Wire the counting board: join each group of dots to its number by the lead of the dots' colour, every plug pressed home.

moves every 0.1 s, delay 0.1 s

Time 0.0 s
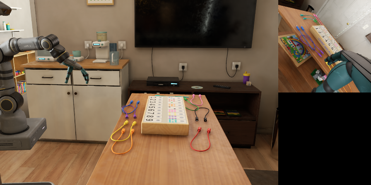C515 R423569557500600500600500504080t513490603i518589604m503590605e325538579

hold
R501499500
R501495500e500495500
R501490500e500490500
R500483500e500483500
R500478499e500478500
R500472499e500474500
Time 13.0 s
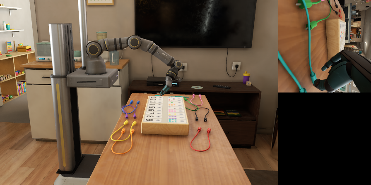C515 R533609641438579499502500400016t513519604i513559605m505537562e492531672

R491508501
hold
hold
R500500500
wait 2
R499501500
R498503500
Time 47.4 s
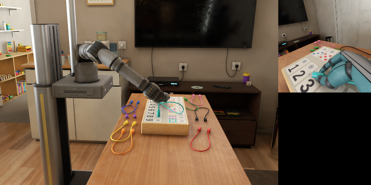C515 R525600575474559576595500532000t513530604i515548605m506537559e451534556

Rt501507498i499492497m500500497
R500498500t502505499i497494498
R500497500t502507498i499493497m500500497
R500492499t501508497i500491496
R500487499t501509497i502489496m500500498
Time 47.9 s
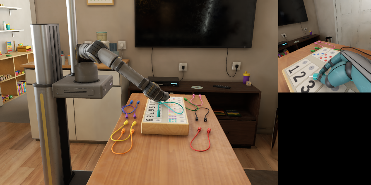C515 R525599575474559576595500532000t514533603i514546604m506537555e451534556

R500487500t500511496i502488495m500501498
Rt500505498i501494498
Rt500507498i501494498
Rt499496502i499505502m499499509
Rt499499502i499501502
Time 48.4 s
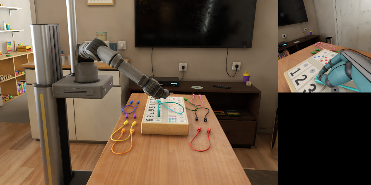C515 R525596575474559576595500532000t514535603i514543604m506538553e450531556

Rt499500502
Rt499503501i500497501m500500503
Rt500502499
R501497498t500501499
R502491494t500495500i499504500
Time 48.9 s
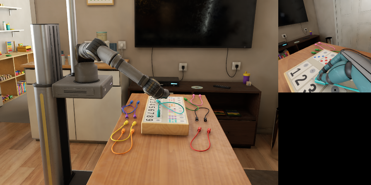C515 R525596575474559576595500532000t513534605i514545606m505536562e450531556

R503488492t500488500i499512500
R502489493t500487500i499514500
Rt500490500
hold
hold
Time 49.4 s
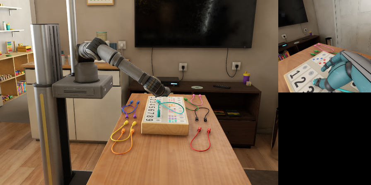C515 R526592573474559576595500532013t512521605i513558606m505536563e451530556

hold
R500500500497500499500
R500500500494500498500
R500500500492500497500
R499500500492500497500
R499500500493500497500
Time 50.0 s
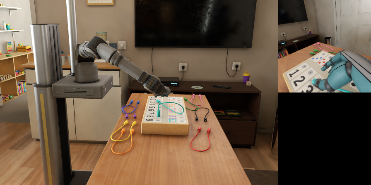C515 R526592573475563573595500532015t512520605i513559606m505536563e450528556

R499500500494500498500
hold
R500500500497500499500
hold
hold
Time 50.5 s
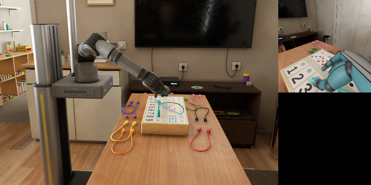C515 R525593573477569568595500532015t512520605i513559606m505536563e448525557

R500499500500500500500
hold
R500503501
R500509502
R499515504
R499517505
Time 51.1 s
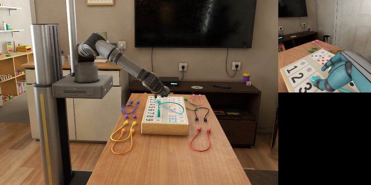C515 R525595573477570568595500532015t512520605i513559606m505536563e449526556

R499516505
R499513504
R499509502
hold
hold
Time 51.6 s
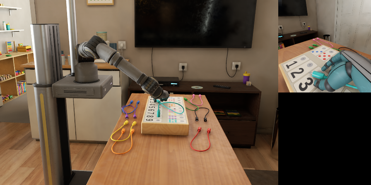C515 R525600575477570568595500532015t512520605i513559606m505536563e449528556

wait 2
Rt500506500i500493500
hold
Rt500506500i500493500
Rt500505500i501493500
Rt500505500i501493500
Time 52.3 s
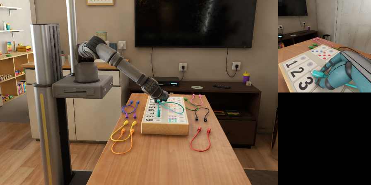C515 R525600575477570568595500532006t513525605i513552606m505536562e449529556

Rt500505500i501494500
Rt500507498i501491497m500500499
Rt501513495i502485493m500500497
Rt502519492i504480490
Rt503520492m500500497
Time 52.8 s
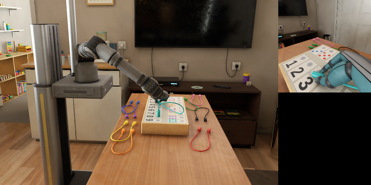C515 R525600575477570568595500532002t512527605i513548606m505536561e449529556

Rt503521492i504481492m500500497
hold
R501498501m500500497
R501496501
R501492500
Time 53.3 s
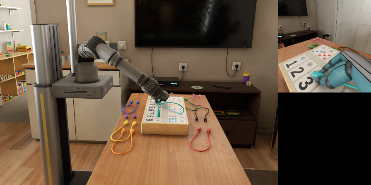C515 R525600575477570568595500532001t512528604i513547606m505537557e449529556

R500487500m500500498
R500486500
R500489500
Rm500501498
hold
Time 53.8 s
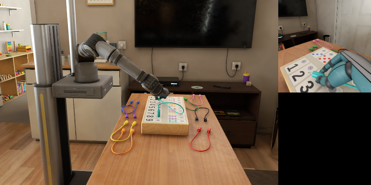C515 R525596575477570568595500532001t512528604i513547606m505537555e448526556

hold
hold
R501486496499500500500t503519493
R503473490497500499500
R505466485492500497500i503482492
R506469482486500495500t502518494
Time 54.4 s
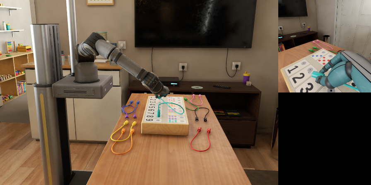C515 R525592574477570567595500532002t513528604i513547606m505538553e448524557

R506476482480500494500
R506480482478501493500t503517494
R505484483477501493500t506517494
R505485483476501492500t503508497i499492497
R505486484476500492500t503509497i499491496
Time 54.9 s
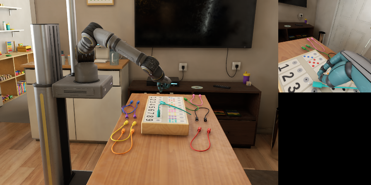C515 R528583566484586549595500531000t511535602i518539603m505538553e445512560

R504488486479500494500t502499502i497503502m500499510
R503493491487500496500
Rt503501502
Rt503502500i500498499m500500502
Rt502504498i500495498m500500498
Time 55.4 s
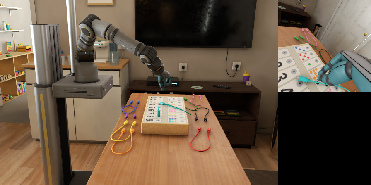C515 R529579560491596526595500531000t511533605i515543605m505537562e443504565

Rt502505498
R503499506503498501500t502502499i500498499
R507498514507495502500t502494500i499507501m500500501
R512497523511492504500t502487501i499515501m500500502
R515497530514490506500t502487500i499516500
R516497533515489507500
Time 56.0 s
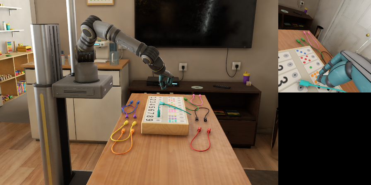C515 R531579564489594531594500535001t512529604i514548606m505536561e445506564

R516498534515488507500
R515498531514489507500t500498500
R513498527513491506500
R511498523510493506500
R509498519508494505500
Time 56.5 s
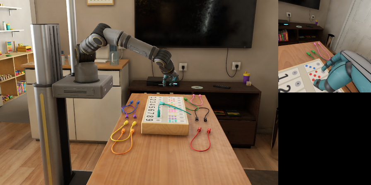C515 R536578577474585546587500548015t513519604i513559605m505537562e456516565

R506499513506496503500
R504499507
hold
hold
hold
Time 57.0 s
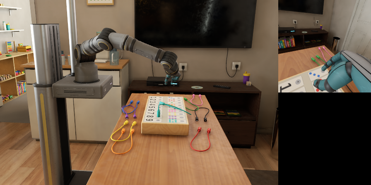C515 R539577582468580551585500553016t513519604i513559605m505537562e461520566

hold
B500494500
B500481500
B499465500
B499451500
B498443500
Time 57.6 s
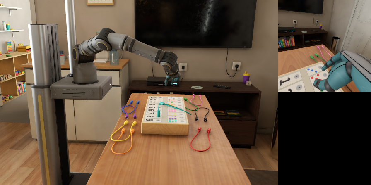C515 R538577573468580551585500553016t513519604i513559605m505537562e461520559

B498441501
B498447501
B499458500
B500473500
hold
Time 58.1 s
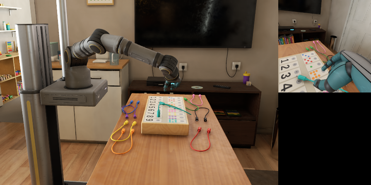C515 R534577547468580551585500553016t513519604i513559605m505537562e457520533

hold
hold
hold
hold
R500500500
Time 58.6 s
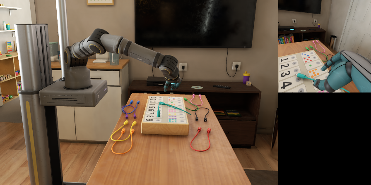C515 R534577546468580551585500553016t513519604i513559605m505537562e457520531

hold
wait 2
R503500507503498502500
R506502514506495504500
R509510521508493506500
R510520524509492507500
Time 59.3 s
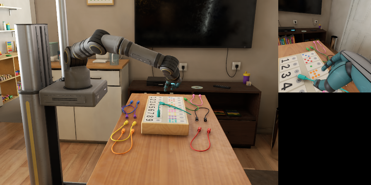C515 R535577548466578552584500555016t513519604i513559605m505537562e459522531

R507530523508493506500
R503535521506495504500
R497534518503497502500
R492529516
R490523514
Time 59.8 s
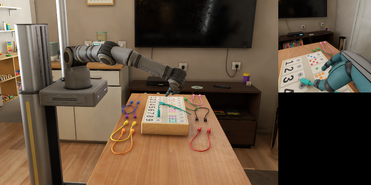C515 R537587557456570556579500562016t513519604i513559605m505537562e467534535

R490518512
R493511509500500500500
hold
hold
hold
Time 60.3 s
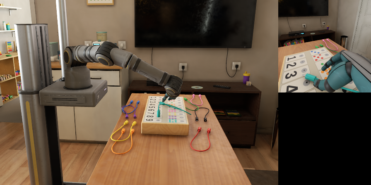C515 R534594562455570556578500562016t513519604i513559605m505537562e465533533

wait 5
R497504503
R493509508
R491512511
R491513512
R492511510
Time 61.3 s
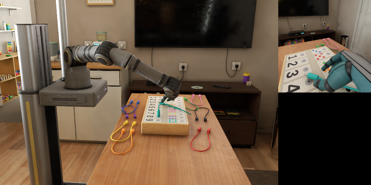C515 R532597564455570556578500562016t513519604i513559605m505537562e464533533

R494509507
R496505504
hold
hold
hold
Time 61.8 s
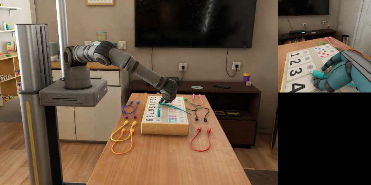C515 R530600566455570556578500562016t513519604i513559605m505537562e463532532

Rt500503500i500499500
Rt500505500i500496500
Rt500505500
Rt500505500i500496500
Ri500496500
Rt500504500i500496500
Rt500504500i500496500
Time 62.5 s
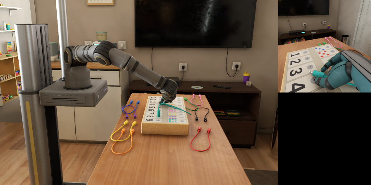C515 R530600566455570556578500562007t513526604i513554605m505537562e463532532

Rt500504500i500496500
Rt500504500
Rt500504499i501496499
Rt501510496i502489496m500500498
Rt501517493i503483493m500500497
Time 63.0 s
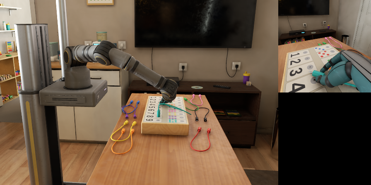C515 R530600566455570556578500562002t513529605i513551606m505537562e463532532

Rt501518493i502483493
Rt501515494i502485494m500500497
Rt500509497i501491497
R500498500t500507498i501493498m500500497
R500495500
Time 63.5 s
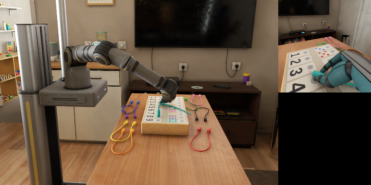C515 R530600566455570556578500562001t513530604i513550605m505537558e463532532

R500489500m500500497
R500486500t500508498
R500487500
Rm500500498
hold
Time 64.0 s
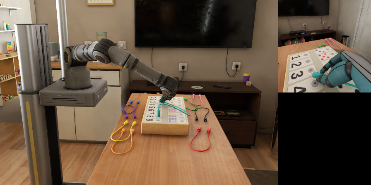C515 R530596566455570556578500562000t513531604i513549605m505537555e462530532

Rt501505498i501495498m500501498
Rt501506498i501494498
Rt500500502i500501502m500499509
hold
Rt500501501i500499501
R501498499t500494500i499504500
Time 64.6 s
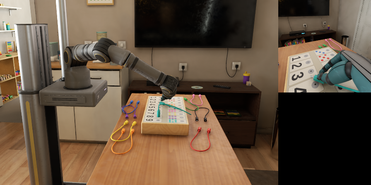C515 R530596566455570556578500562000t513535605i514546605m506536560e462530532

R503491496t500488500i499510500
R505486494t500485500i499513500
Rt500489500
R502493497
hold
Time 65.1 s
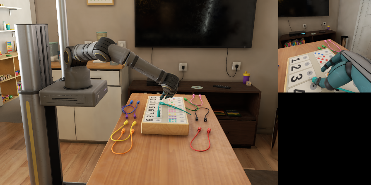C515 R531592565455570556578500562014t513521605i513558606m506536562e462529532

hold
hold
R501501500
R501503500
hold
hold
